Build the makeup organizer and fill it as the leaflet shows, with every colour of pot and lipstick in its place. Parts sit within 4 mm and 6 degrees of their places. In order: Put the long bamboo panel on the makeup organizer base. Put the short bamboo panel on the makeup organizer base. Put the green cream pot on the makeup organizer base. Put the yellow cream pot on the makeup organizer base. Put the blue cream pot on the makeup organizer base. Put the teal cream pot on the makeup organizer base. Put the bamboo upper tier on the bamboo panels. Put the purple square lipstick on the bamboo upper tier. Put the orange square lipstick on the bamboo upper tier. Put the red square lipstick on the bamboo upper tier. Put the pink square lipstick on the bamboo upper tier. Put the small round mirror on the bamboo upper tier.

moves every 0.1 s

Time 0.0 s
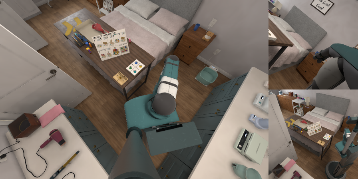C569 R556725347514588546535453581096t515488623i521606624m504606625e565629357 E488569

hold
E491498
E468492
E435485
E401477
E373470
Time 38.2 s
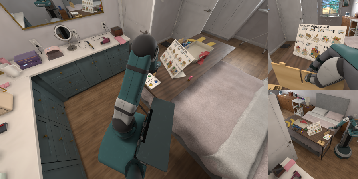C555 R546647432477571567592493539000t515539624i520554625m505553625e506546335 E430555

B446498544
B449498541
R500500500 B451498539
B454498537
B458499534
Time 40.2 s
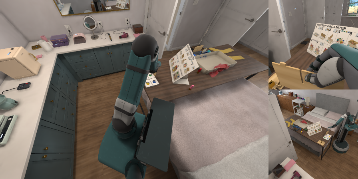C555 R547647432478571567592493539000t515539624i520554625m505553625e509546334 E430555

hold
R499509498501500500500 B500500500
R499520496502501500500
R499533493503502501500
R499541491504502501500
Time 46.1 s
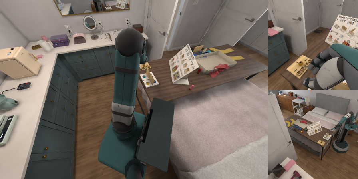C555 R511636436459577549583508556020t515529625i521564625m505565625e495538327 E430555

R464465510494493501500
R467468509495494501500
R474475507497495501500
R481483505498496500500
R490492503
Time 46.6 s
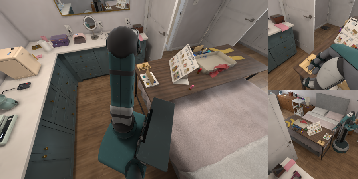C555 R497622440454579539577514563020t515529625i521564625m505565625e490536322 E430555

hold
hold
R499500500
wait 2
B501500499
B505500496
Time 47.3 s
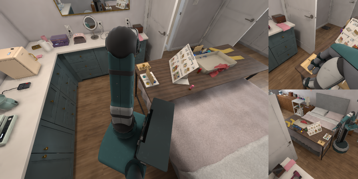C555 R495621440453579539576514563020t515529625i521564625m505565625e490536322 E430555

B510500492
B516500488
B522500484
B528500480
B533499475
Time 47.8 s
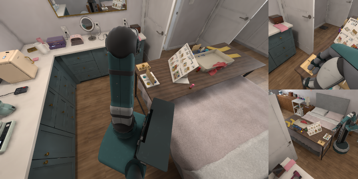C555 R495621440453579539576514563020t515529625i521564625m505565625e489536323 E430555

B538499471
B543499468
R500500500 B547499466
B552498461
B556498457
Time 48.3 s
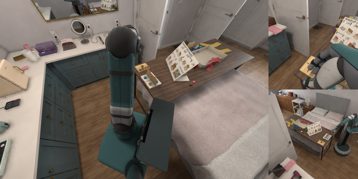C555 R495621440453579539576514563020t515529625i521564625m505565625e490536322 E430555

R500501501 B560497455
B563497453
B567497451
R500500500 B570497449
B572496446
